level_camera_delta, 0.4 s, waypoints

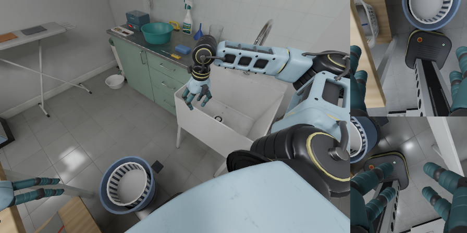R 88 402 380, 0 100 0, 93 0 36, 36, tips 19 -26 131, 19 26 131, -19 26 131, -19 -26 131. L -377 399 14, 0 100 0, 72 0 69, 112, tips 19 66 131, 19 -66 131, -19 -66 131, -19 66 131. Base. Head -32 53. Camera 553, 0 80 61, 100 0 0

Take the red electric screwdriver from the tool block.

R500500500500500500499i500500500m500500500r500499500 L500500500500500500500 B515501490
